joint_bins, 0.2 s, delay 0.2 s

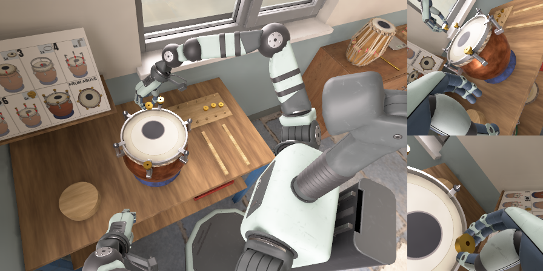R joints 139 25 30 88 12 -34 -59, 579 -137 340, -1 0 -100, 63 78 -1, 18, tips 12 23 104, 21 55 105, 5 52 105, -9 36 47. L joints 149 73 51 123 57 -29 -88, 397 242 322, -3 -1 -100, -51 86 0, 43, tips 13 -12 105, 20 -67 105, 5 -67 105, -8 -34 55. Torso joints 715. Base. Camera 246 316 1012, 13 -54 -83, -90 -42 13

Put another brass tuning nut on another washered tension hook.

111 105 137 96 121 113 130 11 128 128 128 128 128 128 128 128 128 128 128 128 128 128 128 128 128 128 128 136 128 128 128 128 128 128 128 128 128 128 128 128 128 128 128 128
